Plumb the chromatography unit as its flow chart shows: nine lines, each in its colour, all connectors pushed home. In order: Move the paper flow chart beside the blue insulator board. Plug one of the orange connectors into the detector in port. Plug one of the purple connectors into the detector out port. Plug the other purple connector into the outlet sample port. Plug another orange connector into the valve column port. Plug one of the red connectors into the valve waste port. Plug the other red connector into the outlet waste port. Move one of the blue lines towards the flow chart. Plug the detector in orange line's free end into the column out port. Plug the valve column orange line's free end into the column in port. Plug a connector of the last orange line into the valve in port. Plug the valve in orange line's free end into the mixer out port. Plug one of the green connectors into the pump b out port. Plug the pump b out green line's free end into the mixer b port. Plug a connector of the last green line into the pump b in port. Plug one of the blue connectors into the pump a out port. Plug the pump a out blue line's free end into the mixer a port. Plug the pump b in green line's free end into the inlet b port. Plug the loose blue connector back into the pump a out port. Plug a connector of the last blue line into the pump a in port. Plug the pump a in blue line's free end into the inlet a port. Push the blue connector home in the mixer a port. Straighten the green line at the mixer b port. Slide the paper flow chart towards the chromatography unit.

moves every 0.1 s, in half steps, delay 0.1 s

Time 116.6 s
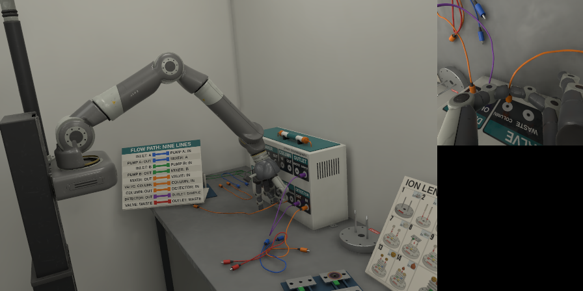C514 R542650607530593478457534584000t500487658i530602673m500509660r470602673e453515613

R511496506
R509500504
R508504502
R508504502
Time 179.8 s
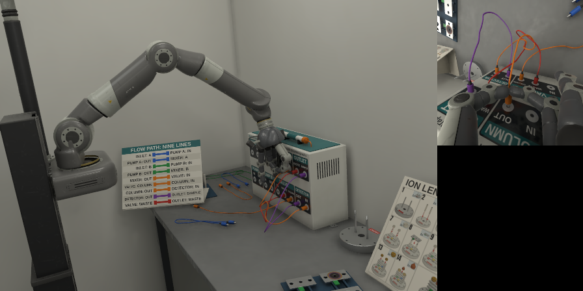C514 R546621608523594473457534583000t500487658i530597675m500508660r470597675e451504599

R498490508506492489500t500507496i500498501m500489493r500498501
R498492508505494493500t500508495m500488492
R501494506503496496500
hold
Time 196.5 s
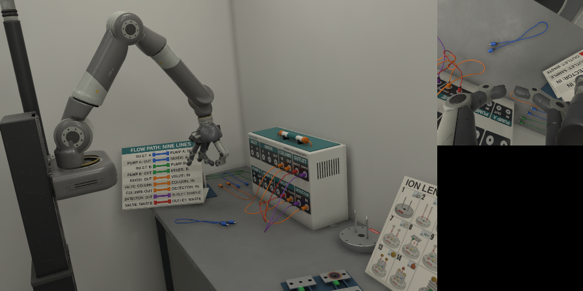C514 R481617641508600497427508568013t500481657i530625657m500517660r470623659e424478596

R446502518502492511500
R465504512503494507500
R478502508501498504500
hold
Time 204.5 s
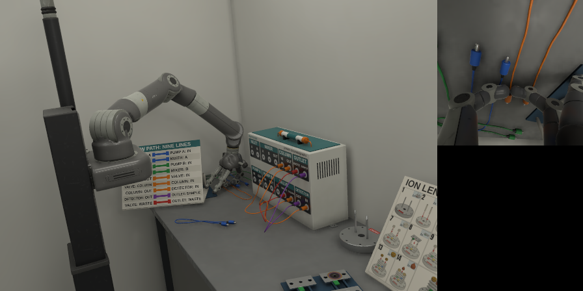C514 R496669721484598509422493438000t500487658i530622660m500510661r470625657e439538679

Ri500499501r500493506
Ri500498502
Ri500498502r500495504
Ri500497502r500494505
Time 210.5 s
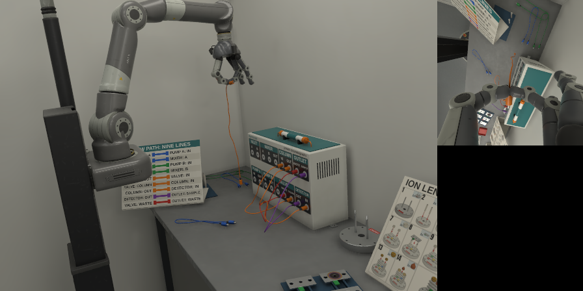C514 R505543675499600499579502561000t500488658i530597675m500508660r470597675e425469620

R461604460493458505500t500505497m500492495r500499500
R453602448493456505500i500499501m500491495r500498501
R452600442491458504500t500506496m500490494
R459600439491462504500t500507496i500498501m500489493
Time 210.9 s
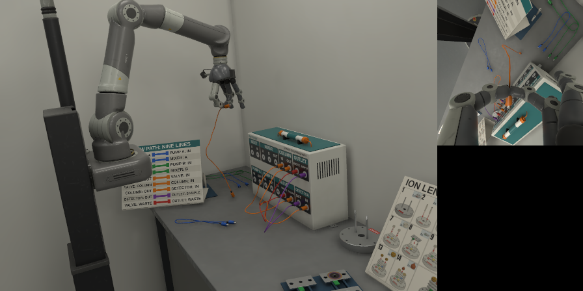C514 R496566665496600492557509582000t500488658i530596675m500508660r470596676e422467617

R472604442491462502500
R494608444489462502500
R520610449489462502500m500488493
R544608460492462500500
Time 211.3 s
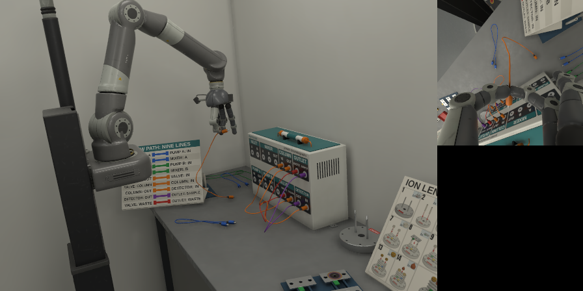C514 R492590652497599484530516594000t500488658i530594676m500508660r470595676e423468617

R559604469490460500500
R566602474490458498500
R567604480491456496500
R560608485491454496500e559558556
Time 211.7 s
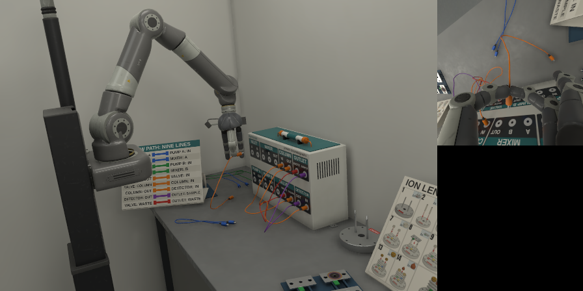C514 R505613645503597476499524597000t500488658i530594676m500508660r470595676e438476628

R550612483491454494500
R543614478491456492500
R541606467493460493500
R545586456495470495500
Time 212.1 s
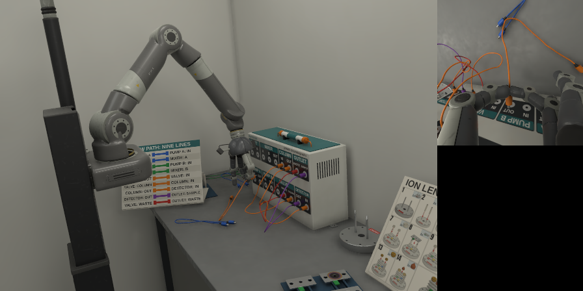C514 R516639640514595472467531589000t500488658i530594676m500508660r470595676e451491640

R548562450499482496500
R544538451501492496500
R534520462501496496500
R523510476m500490494r500499500
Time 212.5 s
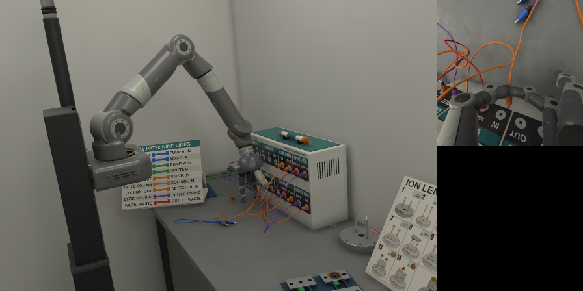C514 R526651629519594472458534584000t500488658i530594676m500508660r470595676e461501641

R515504487t500506497m500491495
Rt500503498i500499500m500494497
Ri500501500r500501500
Ri500502499r500502499
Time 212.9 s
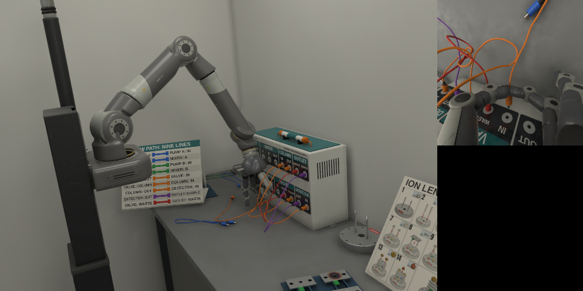C514 R528652627520594472457534584000t500488658i530594676m500508660r470594676e464503640

Rt500504498i500503499r500503499
R502500500
R504498501
R509496504
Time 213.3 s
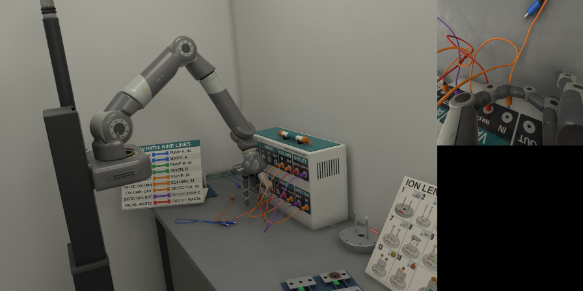C514 R529652627520594472457534584000t500488658i530597675m500508660r470597675e464503640

R515496507
R515498507
R515498505
R515500505
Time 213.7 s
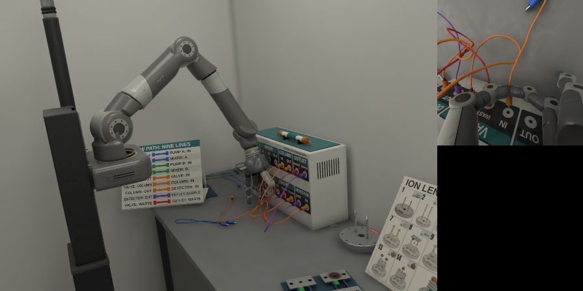C514 R532651628520594472458534584000t500488658i530597675m500508660r470597675e465503639

R515502507
R513502507
R512502502
R510502500
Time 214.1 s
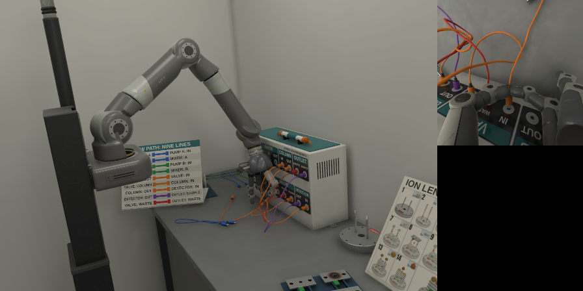C514 R535652630520594472457534584000t500488658i530597675m500508660r470597675e466505639

R506502501
R504500503500498498500
R501496504503496496500m500493496r500499500
R501494504503494493500t500505497i500499500m500492495
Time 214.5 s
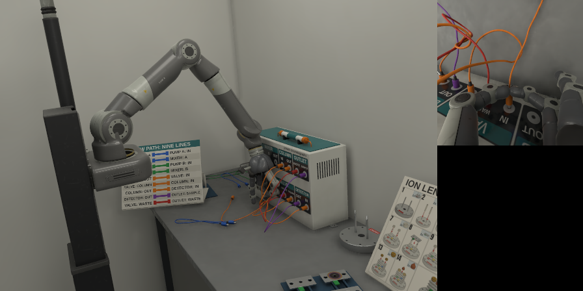C514 R536652630521594473457534584000t500488658i530597675m500508661r470597675e467505639

R499490506506492489500t500506497i500498501m500491495r500498501
R496488509506492489500t500507496m500490494
R498488508506492491500m500488493
R499492506503494493500t500508495i500499500
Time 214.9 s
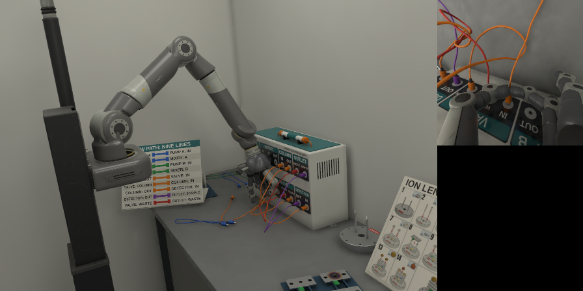C514 R535651631529593477455534583000t500488659i530596676m500508661r470596676e464503641

Rr500499500
hold
hold
hold
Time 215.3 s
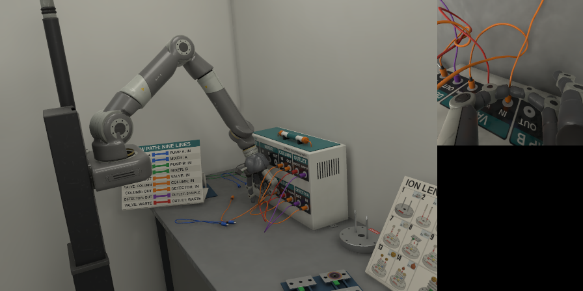C514 R535650631531593479454534582000t500488659i530595676m500508661r470594676e462502642

R503496507
R506496509502498500500t500514491i500504499m500480487r500504498
R510496510500496500500t500520485i500504498m500470477
R515494509500494500500t500522483i500501499m500468473r500502499
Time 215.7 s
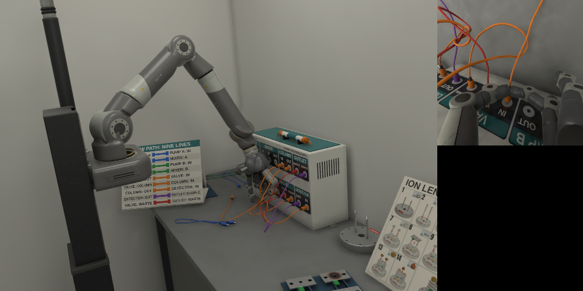C514 R535650631531593479454534582000t500488659i530597675m500508661r470596675e462502641

R516494511t500523483i500498501m500467473r500499501
R520494514502496498500
R522496514i500498501r500498501
R518496514
